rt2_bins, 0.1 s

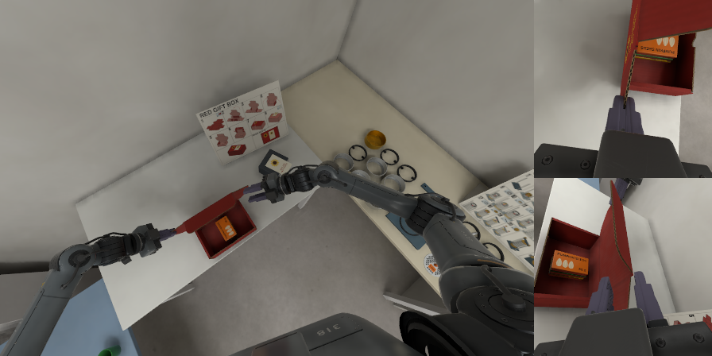R 433 -18 276, 15 89 -43, 68 22 70, 30. L 401 309 195, 18 -51 -84, -96 -26 -5, 2. Base. Camera 213 -17 987, 35 -11 -93, -30 -95 0

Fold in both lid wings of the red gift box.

0 132 124 127 119 139 124 166 128 128 128 128 128 128 255 128 128 128
